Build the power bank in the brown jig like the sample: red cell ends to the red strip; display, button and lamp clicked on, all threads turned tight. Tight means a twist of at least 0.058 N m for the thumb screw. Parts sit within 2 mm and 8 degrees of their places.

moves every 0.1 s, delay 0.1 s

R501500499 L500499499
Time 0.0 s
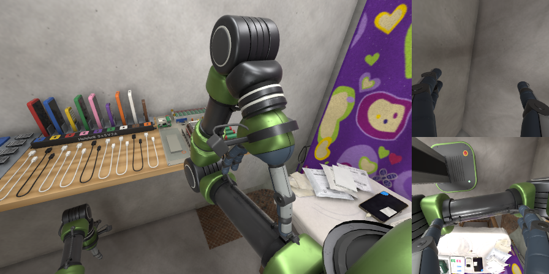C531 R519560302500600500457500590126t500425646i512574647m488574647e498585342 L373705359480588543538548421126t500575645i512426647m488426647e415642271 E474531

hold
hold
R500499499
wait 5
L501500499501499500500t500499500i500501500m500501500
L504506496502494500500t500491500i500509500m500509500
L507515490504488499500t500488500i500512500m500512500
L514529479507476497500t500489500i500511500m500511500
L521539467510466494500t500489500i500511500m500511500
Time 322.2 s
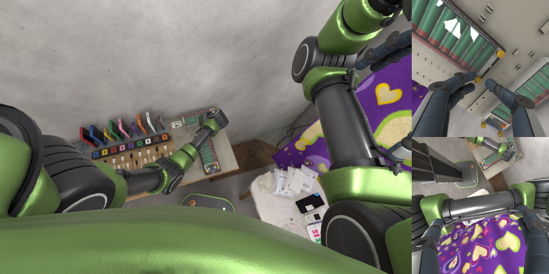C566 R558548284500600500517500599126t500425646i512574647m488574647e564573328 L498726358500600501412499548015t500517645i512485647m488484647e465647283 E510566

L499499495499429501500
L499499496499429500500
L500499496499429500500
L501499497500429498500
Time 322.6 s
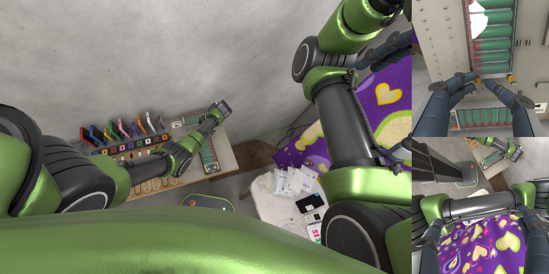C566 R558548283500600500517500599126t500425646i512574647m488574647e564573328 L498726357499600500409499458015t500517645i512485647m488484647e471641295 E510566

L501499497502429497500
L501498497501429498500
L501498497498429501500
L502498498496430501500
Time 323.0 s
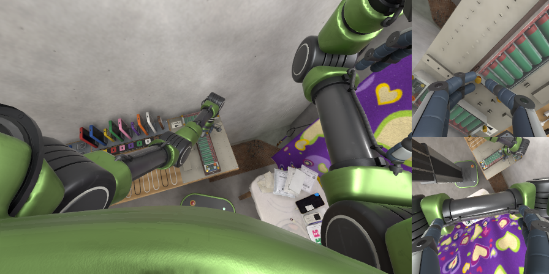C566 R558548283500600500517500599126t500425646i512574647m488574647e564573328 L499726356501600501460502408015t500517645i512485647m488484647e467639299 E510566

L502499498497430500500
L502499498499429499500
L502499499500429499500
L502498500500429499500
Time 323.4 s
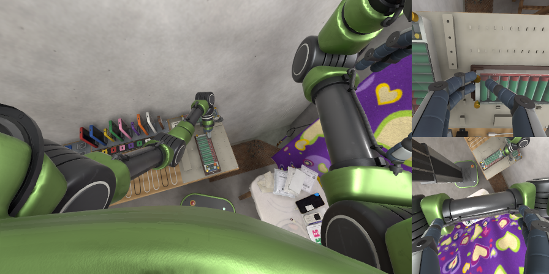C566 R558548283500600500517500599126t500425646i512574647m488574647e564573328 L500726356500600499550499413015t500517645i512485647m488484647e461643295 E510566

L501498500500429499500
L501499501500429499500
L501499501500429499500
L501499502501429499500
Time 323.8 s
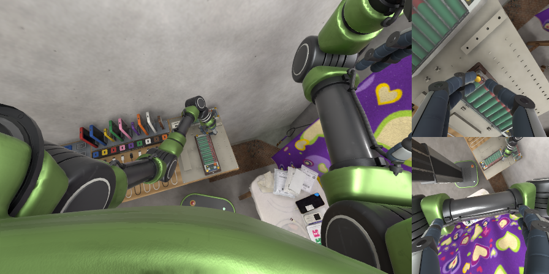C566 R558548283500600500517500599126t500425646i512574647m488574647e564573329 L500725357501600499598499479015t500517645i512485647m488484647e455649282 E510566

L501499503501430499500
L500501502501433499500
L499503501501437500500
L498505500501447501500
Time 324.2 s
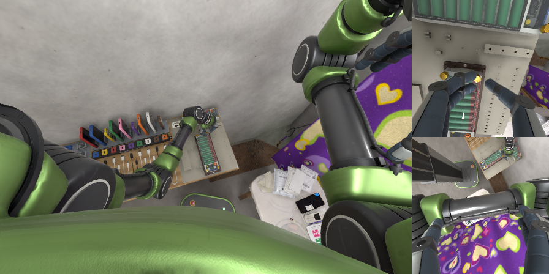C566 R558548283500600500517500599126t500425646i512574647m488574647e564573329 L500726358501600500588499548015t500517645i512485647m488484647e452652270 E510566

L498506499500458501500
L499504499500473501500
hold
hold
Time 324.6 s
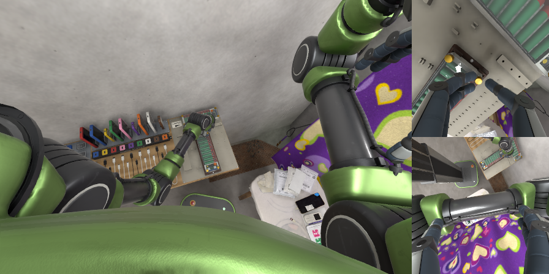C566 R558548284500600500517500599126t500425646i512574647m488574647e564573329 L500727358500600500557500582015t500517645i512485647m488484647e452653268 E510566

hold
hold
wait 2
L500501499t500495500i500505500m500506499
L500502499
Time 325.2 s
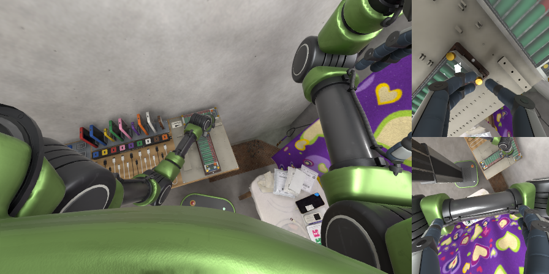C566 R558548284500600500517500599126t500425646i512574647m488574647e564573329 L500728358500600500556500583013t500516645i512486647m488485647e452653268 E510566

L500502500t500495500i500505500m500506500
L500501500500501500500t500495500i500506500m500505500
L501500500501504500500t500495500i500501500m500505500
L501500500501508499500t500499500i500502500m500503500
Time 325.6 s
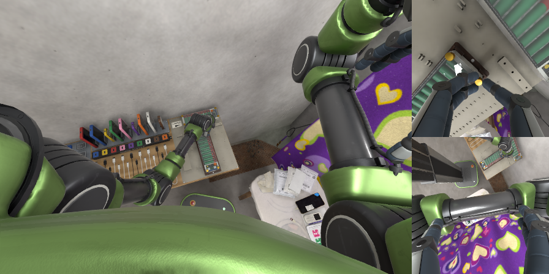C566 R558548284500600500517500599126t500425646i512574647m488574647e564573329 L500728359500600500557500582003t500511646i512489647m488492647e452653269 E510566

L502500500501517499500t500497498i500505498m500502499
L502500500501526499500t500494497i500508497m500504498
L502500499501538499500t500492496i500510496m500505497
L502499499501548499500
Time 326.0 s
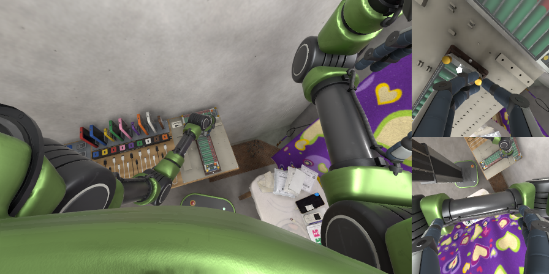C566 R558548284500600500517500599126t500425646i512574647m488574647e564573329 L500728359500600501572499569001t500510645i512489647m488493646e452653270 E510566

L502499498500556499500t500492497i500508497m500505498
L501498497500561499500
L500498496500564499500
L500499496500564499500
